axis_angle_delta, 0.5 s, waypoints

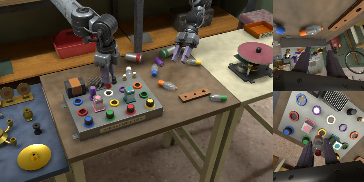R 266 -158 189, -1 1 -100, -68 74 1, 27. L 184 203 124, 49 -62 -61, 87 36 33, 40. Base. Camera 1131 -442 880, -70 32 -64, 41 91 2

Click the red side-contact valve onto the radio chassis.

right position: 0.3 -10.5 -5.4; rotation: -0.06 -0.06 1.00 2.4; gripper: 0.0
left position: -3.6 9.0 -2.7; rotation: 0.84 0.12 -0.53 34.8
base: 0.0 0.0 0.0
